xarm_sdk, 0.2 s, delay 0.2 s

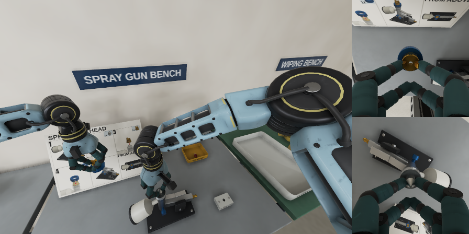R 377 48 186, 0 0 -100, -68 73 0, 10, tips 18 -13 130, 19 14 130, -19 4 130, -19 -5 130. L 428 267 260, 0 0 -100, 25 -97 0, 18, tips 19 17 130, 19 -17 130, -19 -4 125, -19 5 125. Base. Camera 144 -4 633, 84 -6 -54, -7 -100 0
right.set_servo_cartesian([376.5, 48.1, 185.7, 179.9, 0.1, -137.0])
right.set_gripper_position(79)
right.move_thumb(18.3, -12.8, 129.5)
right.move_index(18.6, 13.8, 130.2)
right.move_middle(-18.6, 4.4, 129.7)
right.move_ring(-18.6, -4.6, 129.7)
left.set_servo_cartesian([428.4, 266.6, 260.2, 179.9, 0.2, 14.8])
left.set_gripper_position(139)
left.move_thumb(18.6, 17.5, 130.2)
left.move_index(18.6, -17.0, 130.1)
left.move_middle(-18.6, -4.5, 125.3)
left.move_ring(-18.6, 4.9, 125.4)
base.move(0.0, 0.0, 0.0)

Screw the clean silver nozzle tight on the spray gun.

right.set_servo_cartesian([378.5, 45.0, 186.2, 180.1, 0.2, -150.4])
right.set_gripper_position(0)
right.move_thumb(18.5, 17.4, 109.8)
right.move_index(18.6, -29.9, 94.1)
right.move_middle(-18.6, -35.1, 91.5)
right.move_ring(-18.6, 35.1, 92.3)
left.set_servo_cartesian([427.9, 266.9, 260.7, 179.9, 0.1, 14.8])
left.set_gripper_position(24)
left.move_thumb(18.6, -14.2, 113.7)
left.move_index(17.6, 28.5, 92.5)
left.move_middle(-18.6, 25.1, 102.1)
left.move_ring(-18.6, -25.1, 101.2)
base.move(-0.1, 0.0, 0.0)
